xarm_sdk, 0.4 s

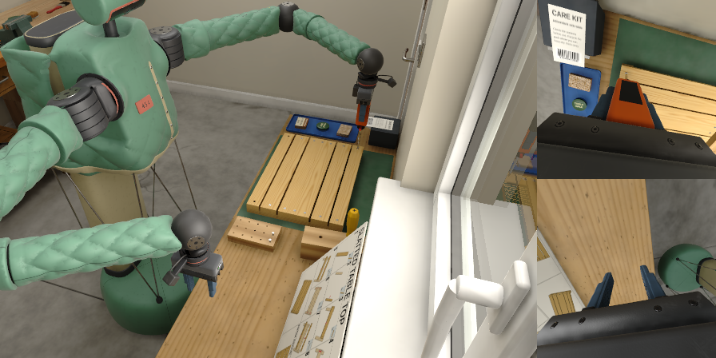R 545 -499 131, 0 0 -100, -100 -1 0, 48. L 803 346 190, 2 1 -100, 0 -100 -1, 42. Base. Camera 903 -1049 1009, -24 73 -64, 95 32 0
right.set_servo_cartesian([545.4, -498.6, 131.4, -179.8, -0.1, -89.5])
right.set_gripper_position(367)
left.set_servo_cartesian([802.8, 345.5, 190.1, -179.6, -1.1, 0.1])
left.set_gripper_position(323)
base.move(0.0, 0.0, 0.0)

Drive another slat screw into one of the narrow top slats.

right.set_servo_cartesian([545.5, -498.7, 131.7, -179.8, -0.1, -89.5])
left.set_servo_cartesian([803.0, 345.8, 179.0, -179.9, -1.1, -0.2])
left.set_gripper_position(248)
